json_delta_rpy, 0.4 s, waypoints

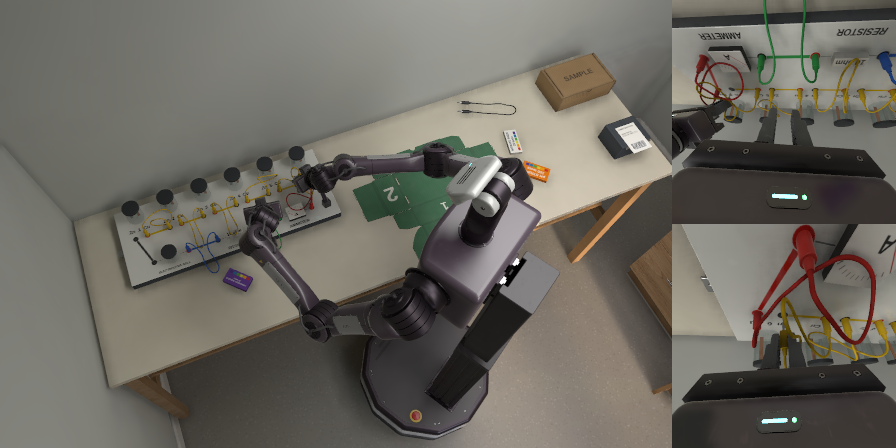R 679 -75 942, 62 -16 -77, 25 97 0, 11. L 673 119 1015, 51 -39 -77, 60 80 0, 20. Base. Camera -57 656 2612, 28 -35 -89, -78 -62 0

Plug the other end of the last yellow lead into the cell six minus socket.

{"right": {"position": {"x": 1.5, "y": -0.7, "z": -11.7}, "grip": 0.05}, "left": {"position": {"x": 0.0, "y": 0.1, "z": 0.0}}, "base": {"forward": 0.1, "left": -0.1, "turn_left": 0.0}}
